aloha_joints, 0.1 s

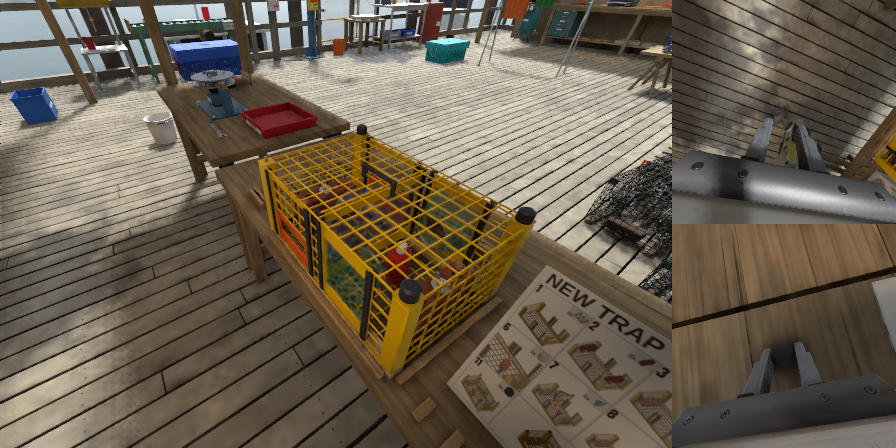R joints 39 73 -112 40 -67 51 126, 99 -717 738, -46 -18 -87, -36 93 0, 31. L joints 100 97 -85 125 -83 102 59, 290 400 1069, 0 0 -100, 50 -87 0, 32. Torso joints 462. Base. Head -13 40. Camera 123 -19 1344, 75 -17 -64, -23 -97 0
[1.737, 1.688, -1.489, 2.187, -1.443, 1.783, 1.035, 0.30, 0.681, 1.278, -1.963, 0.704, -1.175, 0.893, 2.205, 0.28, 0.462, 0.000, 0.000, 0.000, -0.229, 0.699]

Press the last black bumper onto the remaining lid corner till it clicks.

[1.737, 1.688, -1.489, 2.187, -1.443, 1.783, 1.035, 0.30, 0.681, 1.278, -1.962, 0.703, -1.175, 0.893, 2.204, 0.19, 0.462, 0.000, 0.000, 0.000, -0.227, 0.699]
